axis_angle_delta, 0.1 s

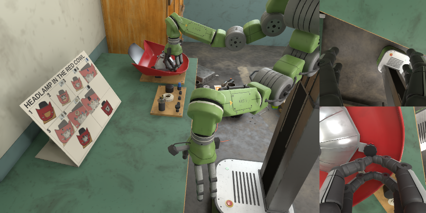R 528 -228 57, 1 2 -100, -91 41 0, 0, tips 17 -6 141, 18 4 142, -18 4 140, -18 -4 140. L 363 509 123, 0 0 -100, 36 -93 0, 126, tips 18 74 147, 18 -74 147, -18 -74 147, -18 74 147. Base. Camera 388 978 730, 14 -78 -61, -99 -16 -2

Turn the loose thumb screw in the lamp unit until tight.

right position: -0.3 -1.2 0.1; rotation: -0.92 -0.03 -0.40 1.3; thumb: 0.1 1.3 -0.9; index: 0.0 -2.1 -1.8; middle: 0.0 -2.2 -1.6; ring: 0.0 2.2 -1.5
left position: -0.1 -0.1 0.1; rotation: 0.88 -0.46 -0.09 0.2
